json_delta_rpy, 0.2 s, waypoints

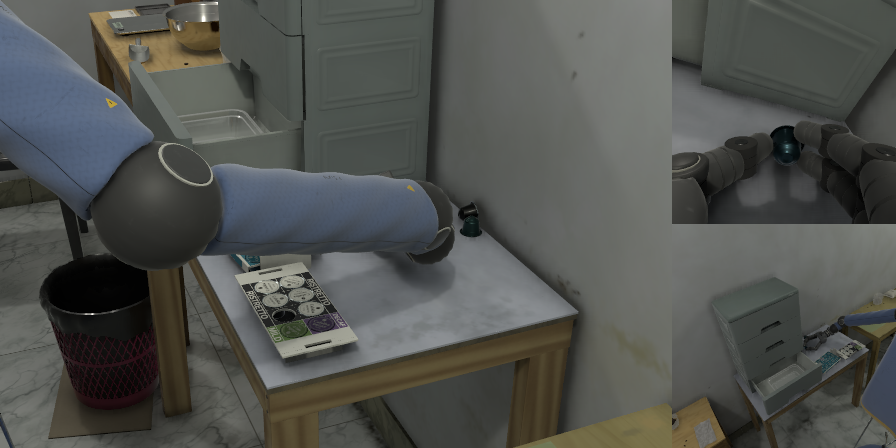R 866 -141 13, 25 92 -31, 94 -16 29, 20, tips 0 -22 177, 15 18 177, -15 24 179. Base. Camera 224 -1342 695, 37 81 -46, 91 -42 0

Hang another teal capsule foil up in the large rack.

{"arm": {"position": {"x": -1.0, "y": -0.7, "z": 12.3}, "rotation": {"roll": -0.1, "pitch": 0.0, "yaw": 0.0}, "grip": 0.21, "thumb": {"thumb_x": 0.0, "thumb_y": -8.6, "thumb_z": -0.1}, "index": {"index_x": 0.0, "index_y": 9.0, "index_z": 0.5}, "middle": {"middle_x": 0.0, "middle_y": 7.5, "middle_z": -0.1}}}
